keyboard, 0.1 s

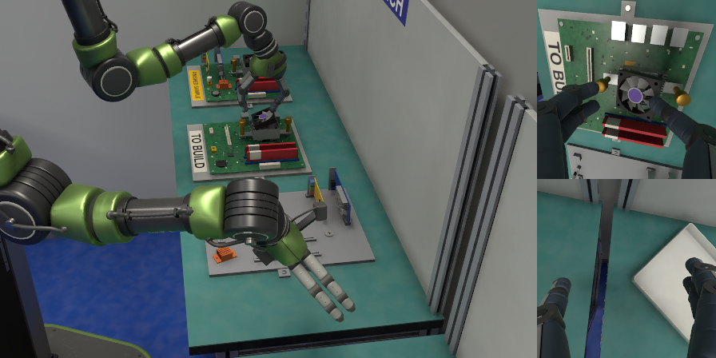R 105 754 764, 61 79 -4, 28 -26 -93, 126, tips 0 -75 146, 12 74 147, -12 74 147. L -4 818 1465, -16 99 -2, 97 16 16, 56, tips 0 35 144, 12 -39 146, -12 -39 147. Base. Camera 920, 1 58 81, 100 -2 0

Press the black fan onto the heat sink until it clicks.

L> d1 f1 w1 x19
